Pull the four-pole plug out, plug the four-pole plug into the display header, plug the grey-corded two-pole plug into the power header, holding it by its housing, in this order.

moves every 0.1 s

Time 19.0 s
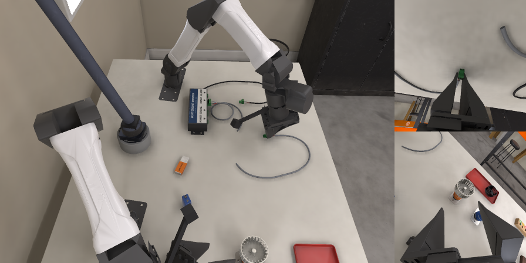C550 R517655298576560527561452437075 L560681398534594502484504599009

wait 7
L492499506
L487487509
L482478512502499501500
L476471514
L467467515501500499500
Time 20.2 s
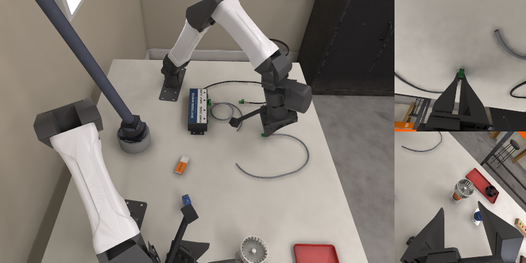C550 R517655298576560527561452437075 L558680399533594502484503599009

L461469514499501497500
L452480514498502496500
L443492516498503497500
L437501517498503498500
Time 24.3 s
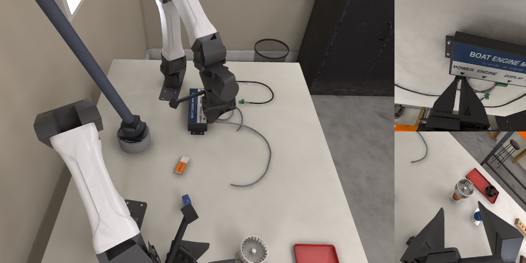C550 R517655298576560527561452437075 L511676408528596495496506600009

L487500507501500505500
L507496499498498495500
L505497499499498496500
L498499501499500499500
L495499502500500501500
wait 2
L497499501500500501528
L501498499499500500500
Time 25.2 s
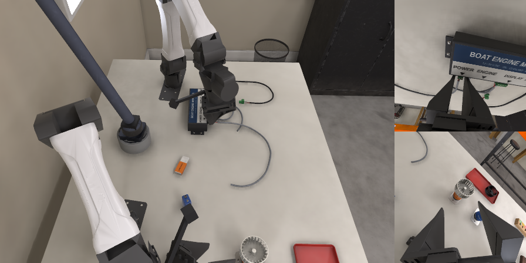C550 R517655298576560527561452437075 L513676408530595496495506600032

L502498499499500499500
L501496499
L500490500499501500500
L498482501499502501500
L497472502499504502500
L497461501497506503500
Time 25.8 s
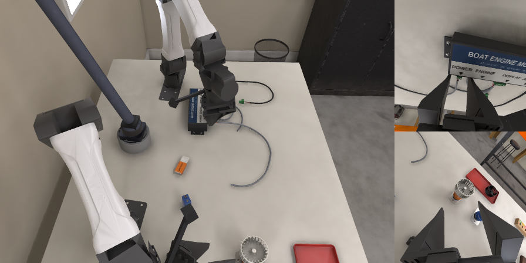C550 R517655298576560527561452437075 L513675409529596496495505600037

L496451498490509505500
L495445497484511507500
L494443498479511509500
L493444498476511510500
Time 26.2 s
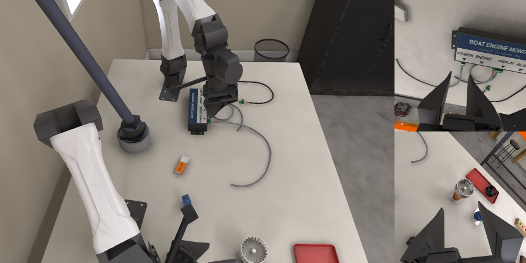C550 R517655298576560527561452437075 L514663408527595486499515599037

L493451497477509509500
L494461496481507507500
L494473496486505505500
L495483496
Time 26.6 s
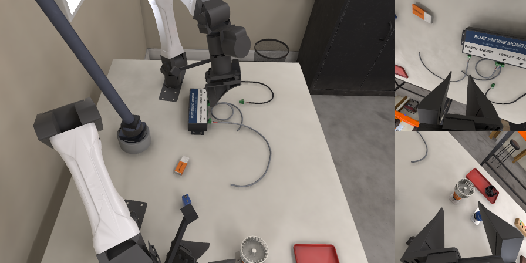C550 R517655298576560527561452437075 L514653408521593468502532595037

L497489496495502502500
L498491497
hold
hold
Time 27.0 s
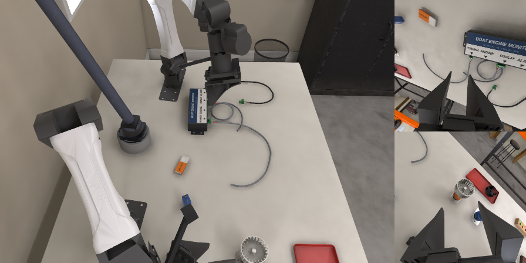C550 R517655298576560527561452437075 L513652408519592466503534594037

hold
hold
hold
hold
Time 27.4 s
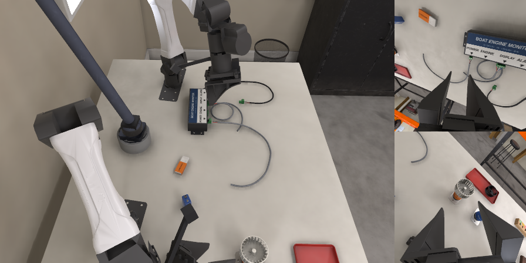C550 R517655298576560527561452437075 L513652408519592466503534594037

hold
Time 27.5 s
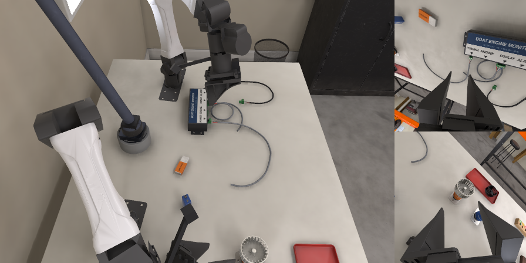C550 R517655298576560527561452437075 L513652408519592466503534594037

hold
hold
hold
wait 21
L500492498498501500500
done
